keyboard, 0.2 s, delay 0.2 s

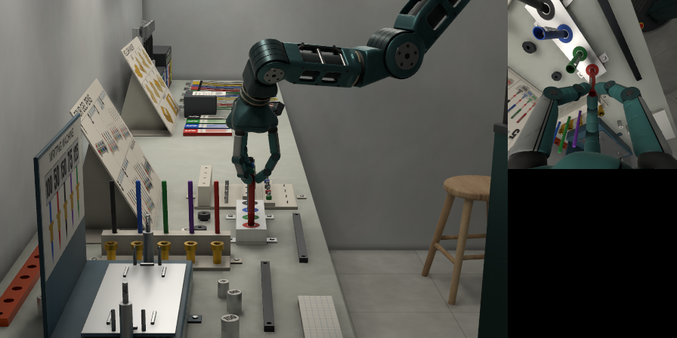R 0 428 1594, 0 100 0, 43 0 -90, 8, tips 0 -13 152, 11 6 151, -10 6 152. Base. Camera 564, 0 25 97, 100 -1 0

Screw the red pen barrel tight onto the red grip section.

> d1 e11 z3 thumb 0 -3 1 index 2 1 1 middle -2 1 1
